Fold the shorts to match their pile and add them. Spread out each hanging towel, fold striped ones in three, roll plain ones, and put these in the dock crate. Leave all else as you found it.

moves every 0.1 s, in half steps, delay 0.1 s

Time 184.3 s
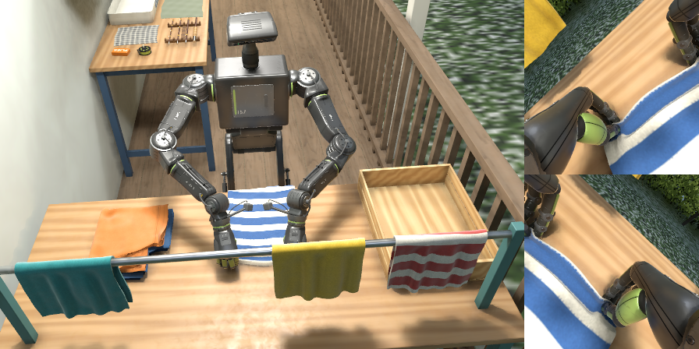C541 R469823506505600503523501403001t516531624i521547625m506547625r487547622l472549610e407750579 L514821507495600502512499599000t516461624i521447626m508449626r487453622l472451609e566768592

R499506504t504539482 L499504504
R499500504 L499498504
R500492506 L497490505
R500480508m499488493 L498478507
R499470511498500501500t504539481 L499470511497500499500
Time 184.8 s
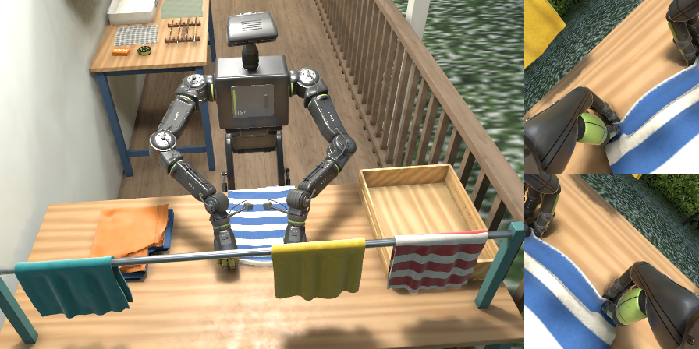C541 R469822506505600503523502403001t516532624i521548625m506548626r487547622l472549610e406749579 L514820508495600502512498599000t516461624i521447626m508449626r487453622l472451609e567768592

R500466513492500500500 L500468513491500499500
R499468517487500500500 L500470515489500499500
R499470517487500498500 L501472516489500499500
R498470515489500499500 L501474516489500499500
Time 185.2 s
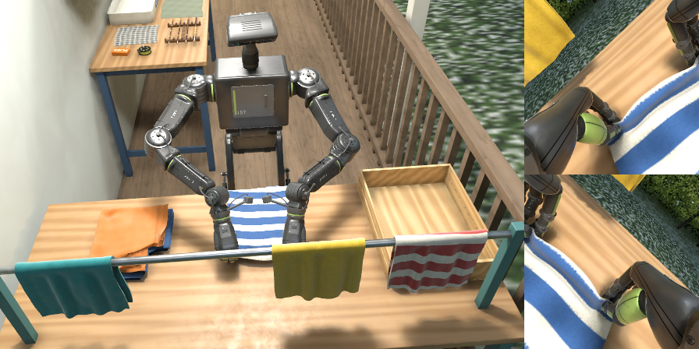C541 R469815509505600496523495403001t516532624i521548625m505548626r487547622l472549610e401747581 L514814510496600496512504599000t516461624i521447626m508449626r487453622l472451609e571767594

R498472515489500499500 L501474516489500499500
R498474515491500499500 L500476515489500499500
R498478513494500500500 L502480512
R499484509 L500486508496500499500
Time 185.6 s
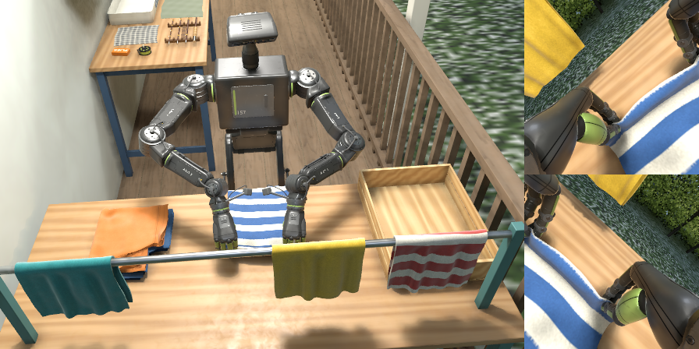C541 R468810511506599489523488403001t516532624i521548625m505548626r487547622l472549610e397745582 L514809512496599488512512599000t516461624i521447626m508448626r487453622l472451609e575767596

R499492504498500501500 L501492504
hold
hold
hold
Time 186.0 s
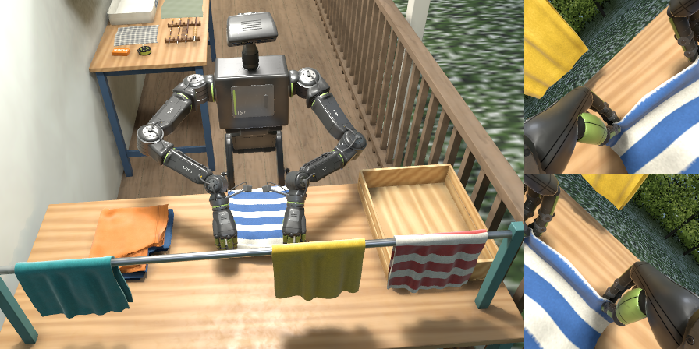C541 R468809512505599488523487404001t516532624i521548625m505548626r487547622l472549610e396745582 L515808513496599487512513598000t516461624i521447626m508449626r487453622l472451609e576767596

hold
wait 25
R500492508497500499500 L499494511498500501500
R499488517496500499500e492490502 L500488519496500501500
R498484528492500500500e485492507 L500482527492500500500e518498509
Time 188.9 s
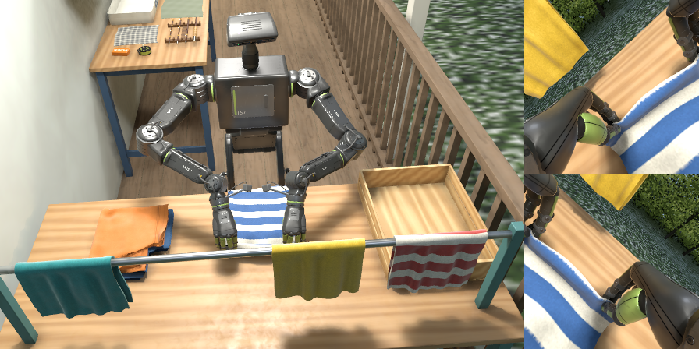C541 R468807514506599485523484404001t516532624i521548625m505548626r487547622l472549610e395744583 L514807515496599485512515598000t516461624i521447626m508448626r487453622l472451609e577767597

R501480535490500501500 L498480534489500499500
R499480538489500499500 L497480539489500499500
R500484540489500499500 L498484540489500499500
R500486540489500499500 L498484540489500499500
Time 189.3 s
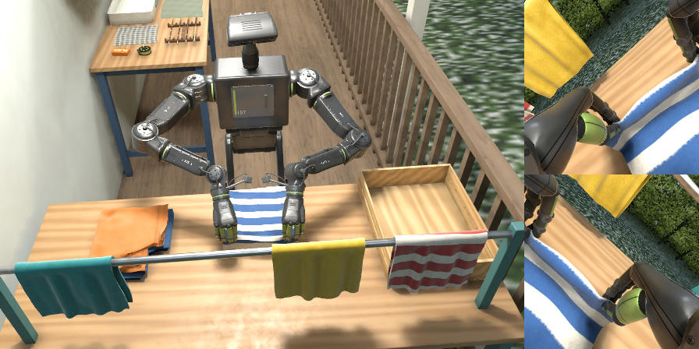C541 R468804520506597478523477405001t516533624i521548625m505548626r487547622l472549610e390744585 L514803522496597477512523597000t516461624i521447626m508448626r487453622l472451609e582768601

R500488540489500499500 L498488540490500501500
R500490540489500499500 L499490542489500499500
R500494542489498499500 L499492542487500500500
R499498542489500499500e488506508 L499496542489500499500
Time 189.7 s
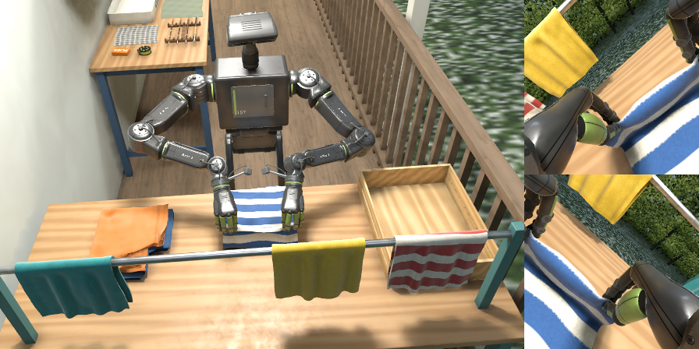C541 R468802529507595470523469408000t516533624i522548625m505549627r487547622l472549610e386747588 L514801530496595469511532594000t516461624i521447626m508448626r487453622l472451609e586771606

R499500542489500499500 L499500542489500499500e516508518
R500504542489500499500 L499504542489500499500
R500508542490500501500 L498508540491500499500
R500512540492500500500 L498514540491500499500
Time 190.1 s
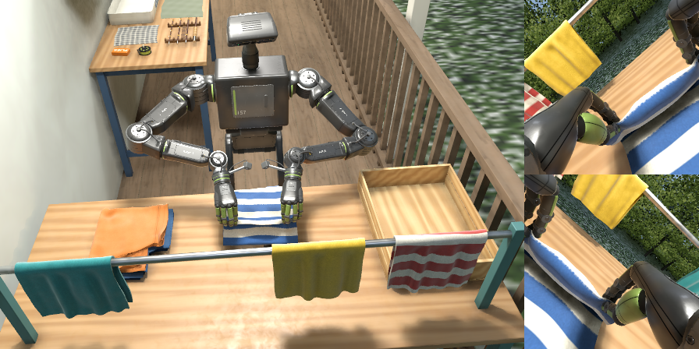C541 R468803537507592462523461411000t516533624i522548625m505549627r487547622l472549610e384750590 L514802539497592462512539592000t516461624i521447626m508448626r487453622l472451609e589773610

R499514538491500499500 L500514540492500500500
R500516540491500499500 L500514540492500500500
R500518540492500500500 L499516538489500499500
R499518538490500501500 L499518538489500499500
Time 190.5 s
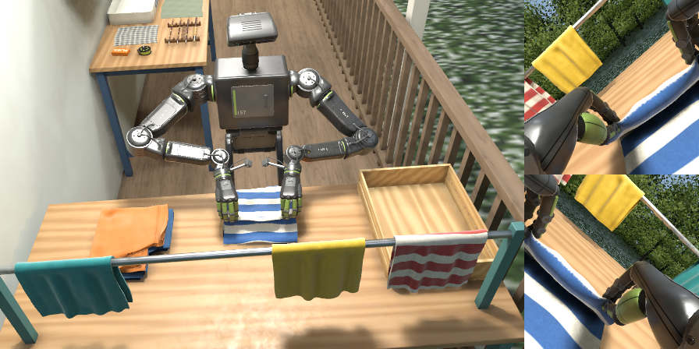C541 R468806545508589456522455413000t516533624i522548625m505549627r487547622l472549610e383755592 L514805547497589455512545588000t516461624i521447626m508448626r487453622l472451609e591778615

R499520538489500499500e504524505 L499520538491500499500
R501520535491500499500 L501520535491500499500
R501522535494500500500 L501520535493500498500
R499522536494500502500 L499522536496500499500e506512519
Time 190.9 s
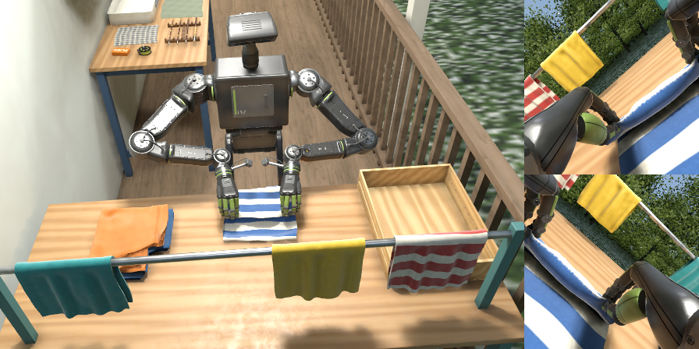C541 R468811553508586450522450416000t516533624i522549625m505549627r487547622l472549610e384761593 L514810554498586450512550586000t516461624i521447626m508448626r487453622l472451609e592782621

R500522534494500500500 L498522534494500500500
R499526532496500499500 L499526532494500500500
R499528530496500499500 L499528530496500499500
R498522521496500499500 L501522523496500499500i498524488
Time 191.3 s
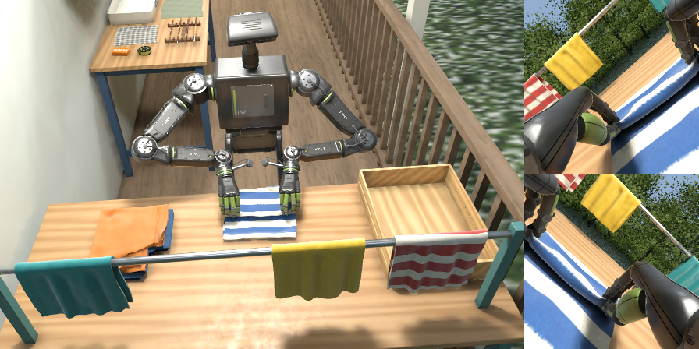C541 R468817560509584447522446419000t516533624i522549625m505549627r487547622l472549610e385767595 L513816561498584446512554583000t516461624i521447626m508448626r487453622l472451609e593785626

R498516515496500501500 L500516515
R500508508 L500508508
hold
hold
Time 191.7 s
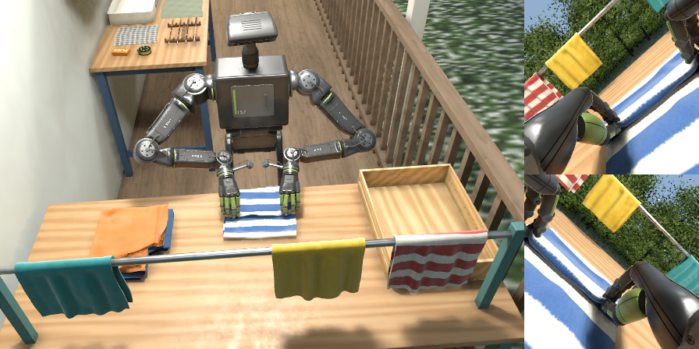C541 R468819561508583446522445419000t516534624i522549625m505549627r487547622l472549610e385769596 L514818563498584445512555583000t516461624i521447626m508448626r487453622l472451609e593787627

L499498503
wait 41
R499498503508500500500e498488494 L501496502506500500500
R497496505517500501500t503532486i497483492m499491494r500503500l499503500e496480493 L501496502515500502500t503468484i498518492m497511494r500497500l500497500
R497496505519500500500t501515495i499501499m499504497r500508500l498512501 L499494504520500502500t501488494i499502498m496499498r500492500l499490501
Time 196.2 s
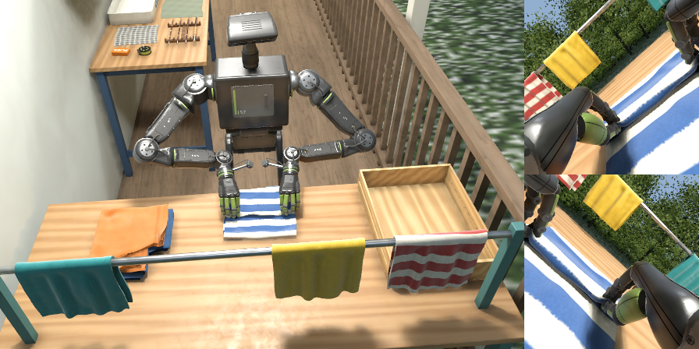C541 R468819561508587451522450416000t516533624i522549625m505549627r487548622l472549610e385767595 L514818563497586450512550586000t516461624i521447626m508448626r487453622l472451609e593786626

R500496506519500500500t499498500i499514500m499512500r499517500l499517500 L500494506521500500500t499507499i500490499m496489499r500483500l499482501
R497494505519500500500t499493501i499517500m501516500r500517500l501514500 L499494504519500500500t499513500i500488499m497487499r499482501l500483500
R497494505521500502500t499489501i499516499m501516500l501508499 L499494504520500502500t500515501i500487499m498486500r501488500
R499496504521500502500t500492501i500509500m501509499l501506499 L499494504520500502500t500509501i500493500m499493500r501494500e502480480
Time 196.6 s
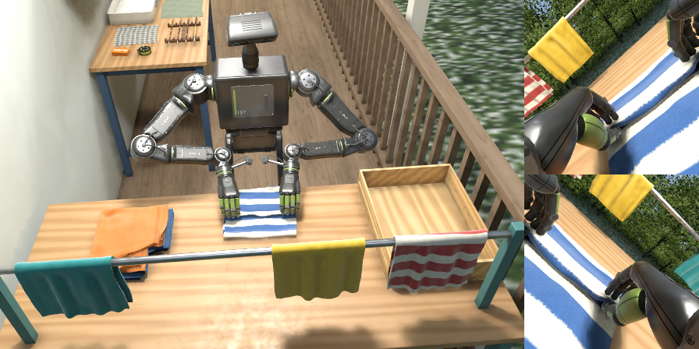C541 R467819563507593465522464409021t515529624i521565625m504565626r487565622l472566610e383764594 L514818564497593464512537592021t515471624i521435625m504435625r487434622l472432610e593783623

R500496506519500500500t500498500i500502500m500503500 L499496504519500500500t500503500i500498500m500498500
R497496505519500500500m500499500 L501496502521500500500t500499500
R499496504519498500500i500498500e498476494 L501494502519500500500i500501500
L499496503511500501500
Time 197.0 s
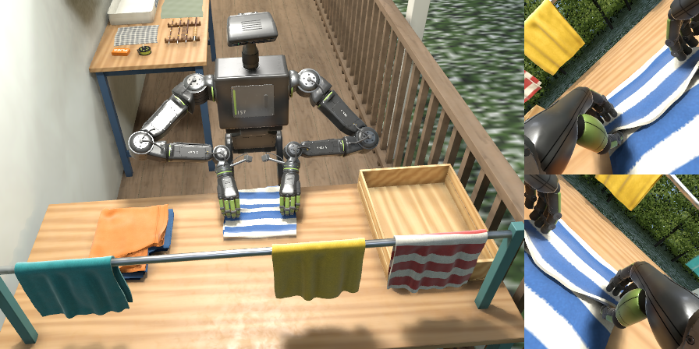C541 R467819564507597479523478405025t515527624i521567625m504567625r487567622l472570609e383759593 L514817565496597478511522597026t515473624i521433625m504433625r488432622l472431610e593780619

R499498503504500501500 L499498503
R499498503
hold
L501498502
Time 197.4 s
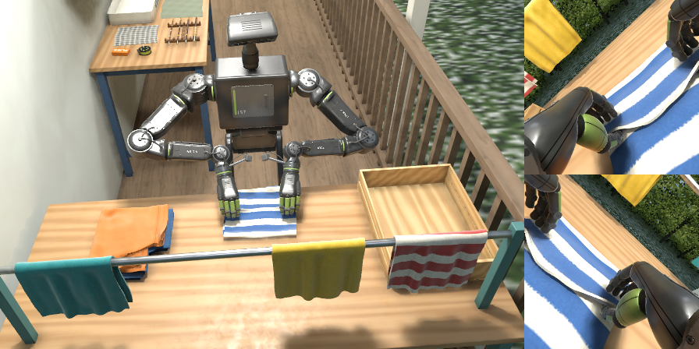C541 R467819564507598481523480405025t515527624i521567625m504567625r487567622l472570609e382758593 L513817565496598479511521597025t515473624i521433625m504433625r488432622l472431610e593780619

hold
R501498502
hold
hold
B498500500
B497500500
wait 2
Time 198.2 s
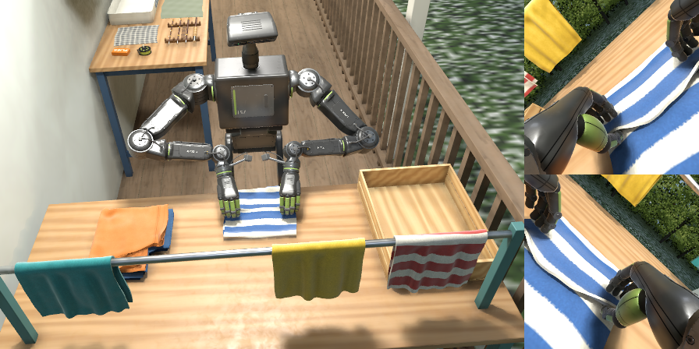C541 R467818565507598481523480405025t515527624i521567625m504567625r487567622l472570609e383759594 L513817566496598479511521597025t515473624i521433625m504433625r488432622l472431610e593780620

B499500500
hold
B499500500
B498500500
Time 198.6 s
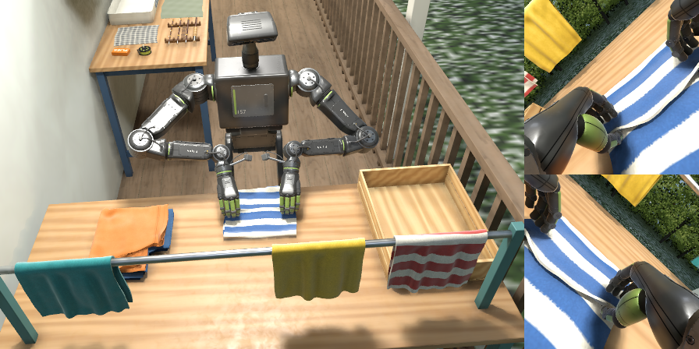C541 R467819565507598481523480405025t515527624i521567625m504567625r487567622l472570609e383759594 L513817566496598479511521597025t515473624i521433625m504433625r488432622l472431610e593780620

hold
B498500500
B497500500
B497500500
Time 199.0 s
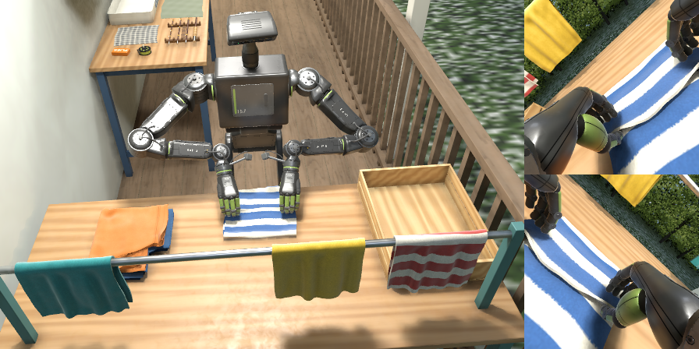C541 R467819566507598481523480405025t515527624i521567625m504567625r487567622l472570609e382759595 L513817567496598479511521597025t515473624i521433625m504433625r488432622l472431610e593780621

B497500500
B496500500
B496500500
B496500500
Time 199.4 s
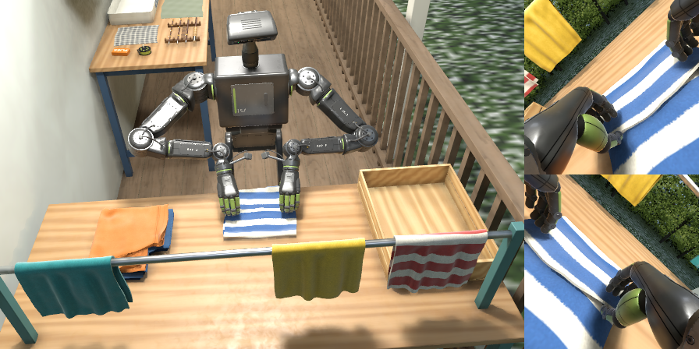C541 R467819568507598481523480405025t515527624i521567625m504567625r487567622l472570609e382759597 L513817569496598479511521597025t515473624i521433625m504433625r488432622l472431610e593780623

B496500500
B495500500
B495500500
B495500500
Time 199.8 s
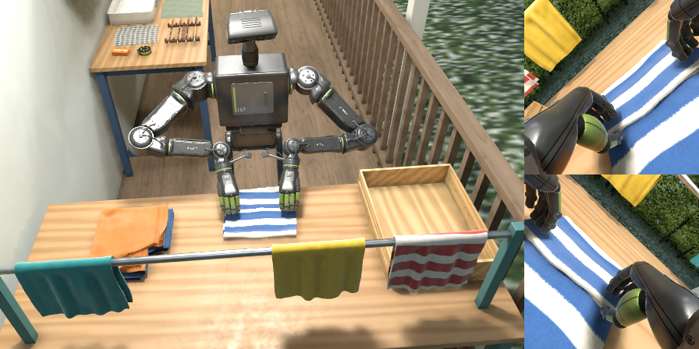C541 R467819570507598481523480405025t515527624i521567625m504567625r487567622l472570609e382758599 L513817571496598479511521597025t515473624i521433625m504433625r488432622l472431610e593780625

B495500500
B495501500
B495501500
B495500500
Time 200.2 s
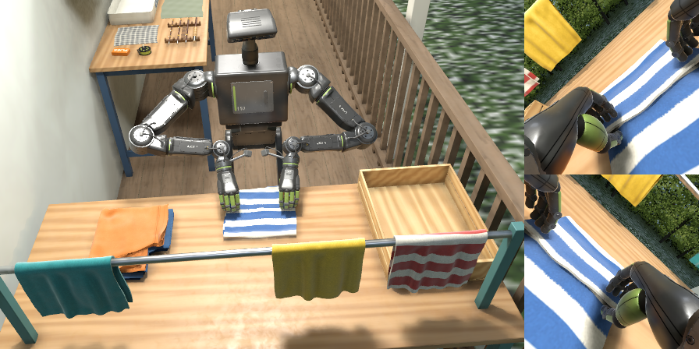C541 R467819572507598481523480405025t515527624i521567625m504567625r487567622l472570609e382758601 L513817573496598479511521597025t515473624i521433625m504433625r488432622l472431610e593780627

B495500500
B494500500
B494500500
B495500500
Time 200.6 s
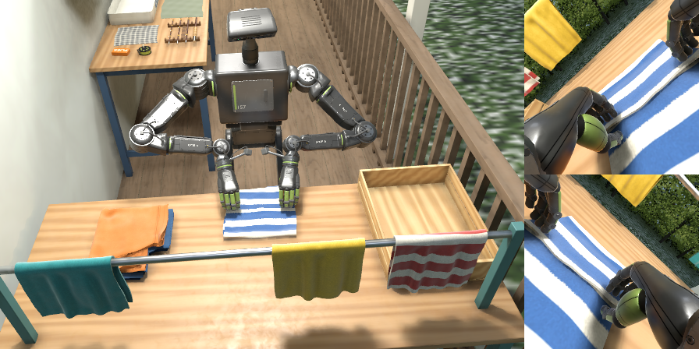C541 R467819575507598481523480405025t515527624i521567625m504567625r487567622l472570609e382759603 L513817576496598479511521597025t515473624i521433625m504433625r488432622l472431610e592780629

B495500500
B495500500
B495500500
B495500499
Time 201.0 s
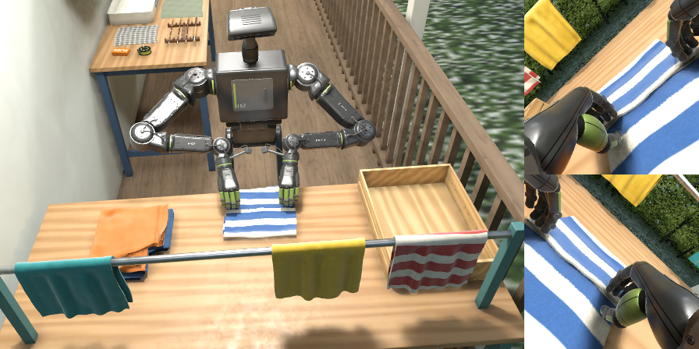C541 R467819576507598481523480405025t515527624i521567625m504567625r487567622l472570609e382758606 L513817577496598479511521597025t515473624i521433625m504433625r488432622l472431610e592780632

B494500499
B495500500
B496500501
B496500500
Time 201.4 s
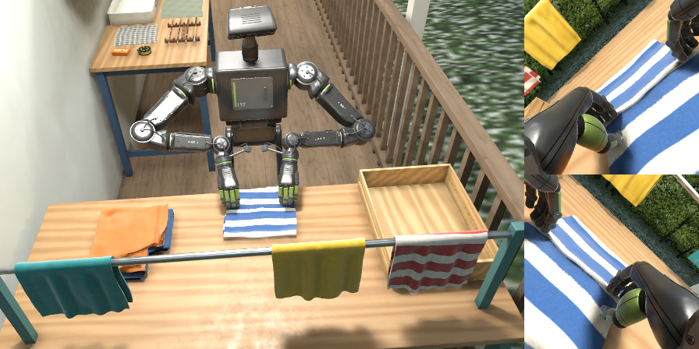C541 R466818579507598481523480405025t515527624i521567625m504567625r487567622l472570609e382759608 L513817580496598479512521597025t515473624i521433625m504433625r488432622l472431610e592780634

B495500500
B496500500
B497500500
B497500500
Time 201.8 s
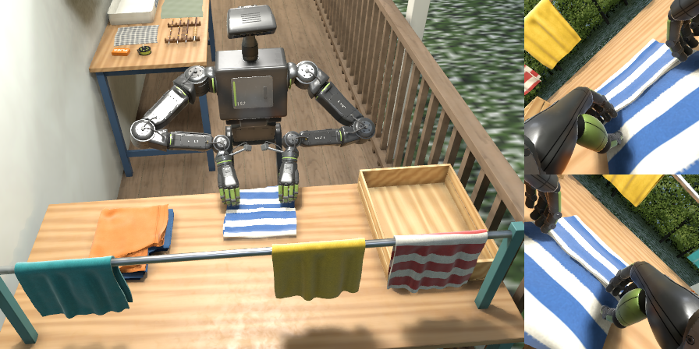C541 R466818581507598481523480405025t515527624i521567625m504567625r487567622l472570609e382758609 L513817582496598479512521597025t515473624i521433625m504433625r488432622l472431610e592780635

B497500500
B497500500
B497500500
hold
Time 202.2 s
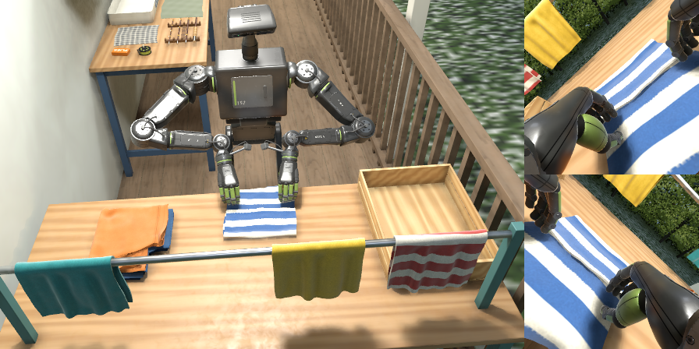C541 R466819582507598481523480405025t515527624i521567625m504567625r487567622l472570609e382758611 L513817583496598479512521597025t515473624i521433625m504433625r488432622l472431610e592780637

B498500500
hold
hold
hold
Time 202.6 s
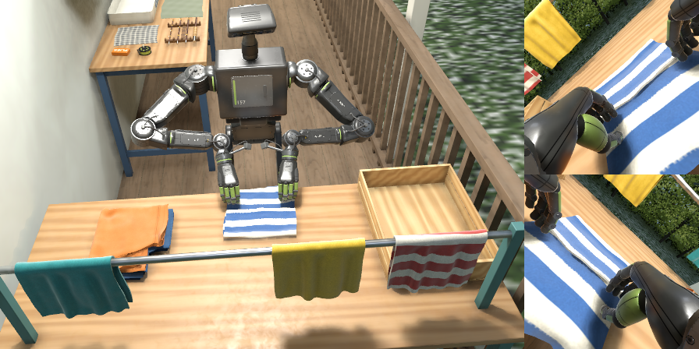C541 R466819582507598481523480405025t515527624i521567625m504567625r487567622l472570609e382758611 L513817584496598479511521597025t515473624i521433625m504433625r488432622l472431610e592780637

B499500500
B492501500
B478501500
B463501499
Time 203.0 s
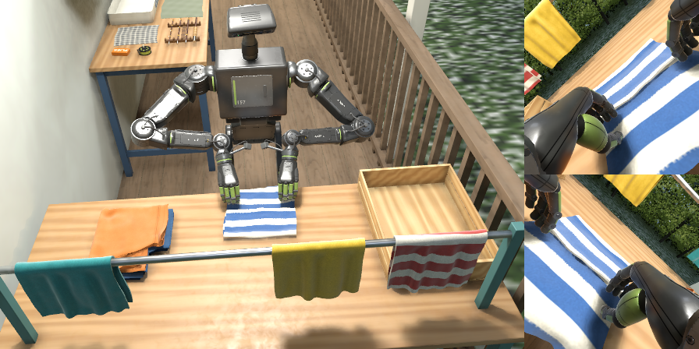C541 R466819585507598481523480405025t515527624i521567625m504567625r487567622l472570609e382758615 L513818586496598480512521597025t515473624i521433625m504433625r488432622l472431610e592780641

B452501499
B446501499
B448500500
R500502494500500500500 B455500500
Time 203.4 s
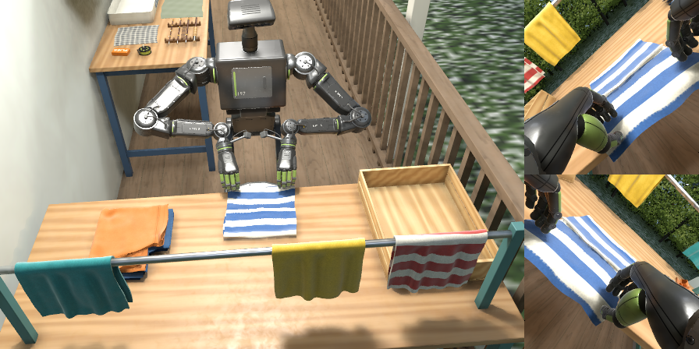C541 R465818607507598480523479405025t515527624i521567625m504567625r487567622l472570609e380759638 L511817608496598479512521597025t515473624i521433625m504433625r488432622l472431610e591780663

B468501500
B484501500
hold
hold
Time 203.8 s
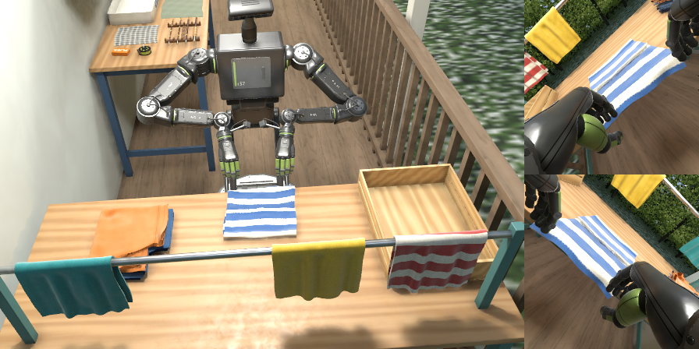C541 R465818618507598480523479405025t515527624i521567625m504567625r487567622l472570609e380759646 L511817619496598479512522597025t515473624i521433625m504433625r488432622l472431610e591780672

hold
hold
hold
hold
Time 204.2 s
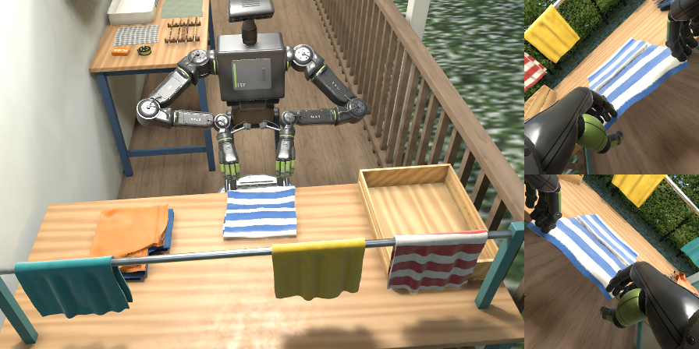C541 R465819617507598481523480405025t515527624i521567625m504567625r487567622l472570609e380759646 L511817618496598479512521597025t515473624i521433625m504433625r488432622l472431610e591780671

hold
hold
hold
R503502501494500500500t500497500i500503500m500502500r500503500l500503500 L501500502494500500500t500503500i500497500m500497500r500497500l501497500
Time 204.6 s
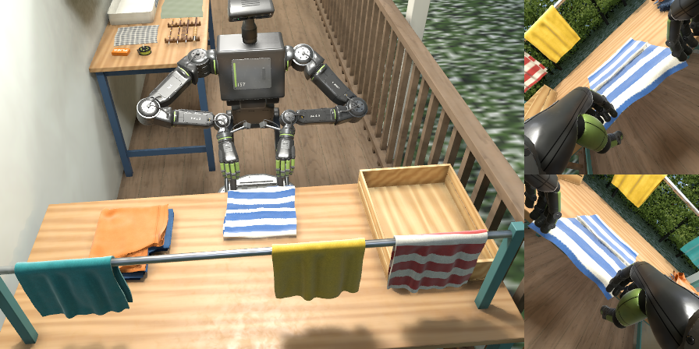C541 R465819617507598481523480405025t515527624i521567625m504567625r487567622l472570609e380759646 L511817618496598479512521597025t515473624i521433625m504433625r488432622l472431610e591780672

R505504503487500500500t500485500i500515500m500514500r501512500l500514500 L501504504489500499500t500515500i500486500m500486500r500486500l500485500
R508508504483500499500m500514500 L502510506483500499500i500486500m500486500r500486500l501486500
R511510501479500498500m500511500r500512500 L501512504477500499500l500490499
R511514501475500499500l500503500 L501512504474500498500m500496500
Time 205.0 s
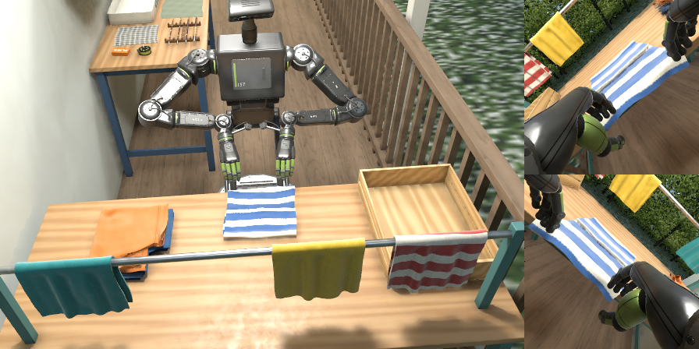C541 R466820616507595469523468408052t515513624i521581625m504581625r488579622l472583609e382764646 L511819618497594467512533594052t515487624i521419625m504419625r488419622l473417610e591783675

R511512501475500499500 L501512504474500498500
R510512499474500498500e519530500 L501512502474500498500l500499500
R508510500474500498500e519526500 L503510501475500499500
R508510498475500499500 L501510502477500499500
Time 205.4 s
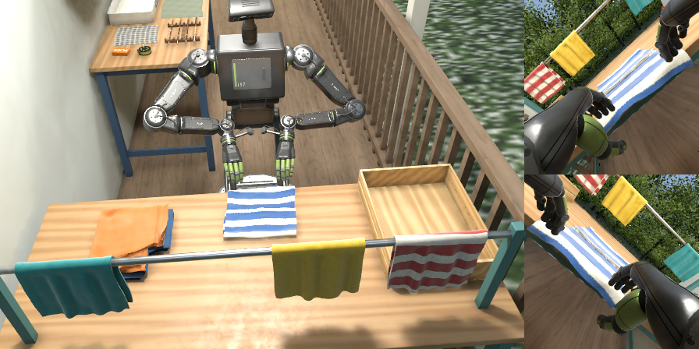C541 R468823615508588453522453415055t515512624i521582625m504582625r487583622l472584609e386770647 L512821617498588452512548587055t515488624i521419625m504418625r488418622l472416609e591787681

R508510498475500499500 L502510499477500499500
R506510498475500499500 L499508498475500499500e495512512
R506508498474500498500 L502508499474500498500
R506508492474500498500 L503506495474500498500
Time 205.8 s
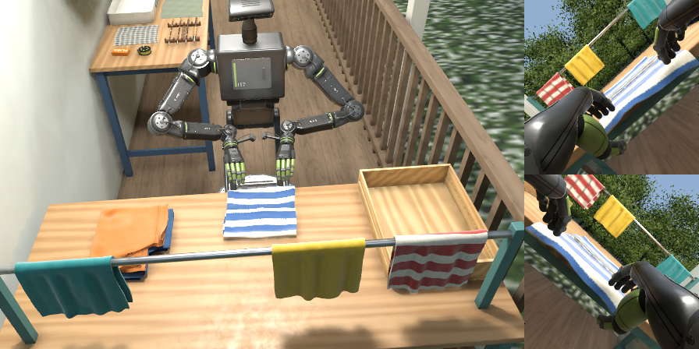C541 R470825614509576436522435427055t515512624i521582625m504582625r487583622l472584609e390776648 L512823616499576435513565575055t515488624i521419625m504418625r488418622l472416609e590790684

R506508486477500499500 L505506488477500499500
R504508480479500500500 L504504480479500498500
R505506475481500500500e517508495 L505506475481500500500
R502504474483500499500e517504493 L504504474485500498500
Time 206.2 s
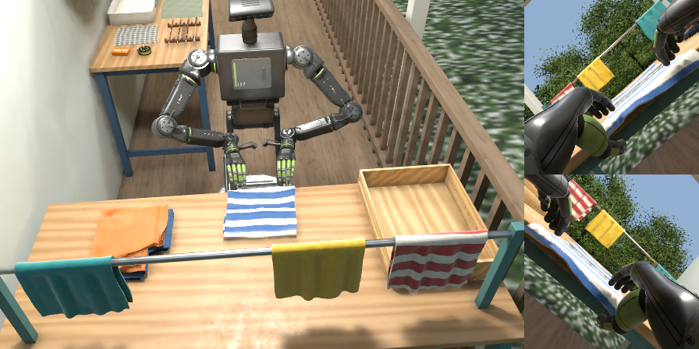C541 R471826610509566425521425437055t515512624i521582625m504582625r487583622l472584609e394780648 L513824612499565424514575565055t515488624i521419625m504418625r488418622l472416609e588792685

R502502472485500498500 L504500472487500498500
R501500470491500499500 L503498470489500499500
R502498472496500499500 L502498472
R501496477 L501498477
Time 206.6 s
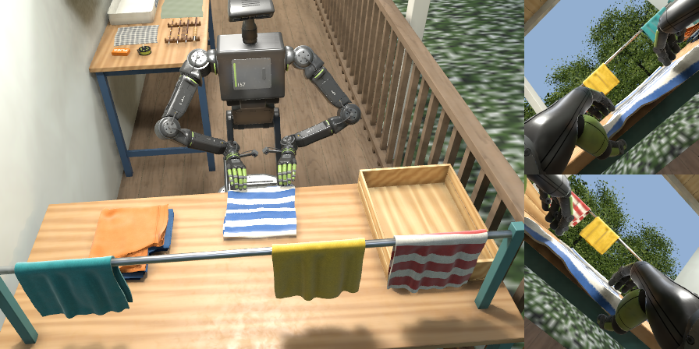C541 R472827603510559420521420444055t515512624i521582625m504582625r487583622l472584609e396780647 L514825606500558419514580558055t515488624i521419625m504418625r488418622l472416609e587793683

R501498483 L501498483498500501500
hold
hold
hold
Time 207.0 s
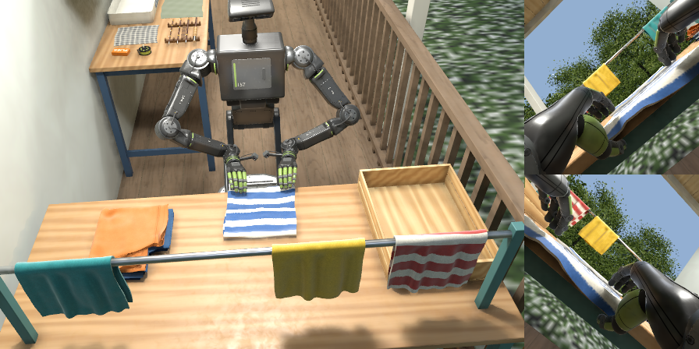C541 R472827600510558419521420444055t515512624i521582625m504582625r487583622l472584609e396780647 L514825602499558418514581557055t515488624i521419625m504418625r488418622l472416609e586793682

hold
R499494503t500506500i500495500m500495500r500495500l500495500 L499496503t500495500i500505500m500505500r500505500l500505500
R499492504 L499494504
R498492507498500501500t500506500i500495500m500495500r500495500l500495500 L500492506t500495500i500505500m500505500r500505500l500505500
R498492507t500504500i500495500m500495500r500495500l500495500 L500492506t500496500i500505500m500505500r500505500l500505500
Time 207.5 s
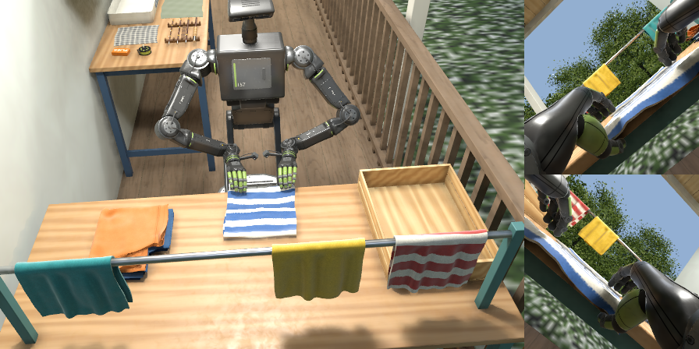C541 R472826600510558419521419444046t515517624i521577625m504577625r487578622l472579609e395780647 L514824603499558418514581557047t515484624i521423625m504422625r488422622l472420609e586792682

R500492506t500504500i500495500m500495500r500495500l500495500 L500492506t500496500i500505500m500505500r500506500l500505500
R499492504i500495500m500495500r500494500l501495500 L500494506t500496500i500505500m500505500r500506500l500505500
R497492505t500504500i500496500m500495500r500494500l501495500 L499494504t500496500i500505500m500505500r500506500l500505500e503494495
R498490507t500504500i500496500m500495500r500494500l500495500 L497492505t500496500i500505500m500505500r500506500l500505500
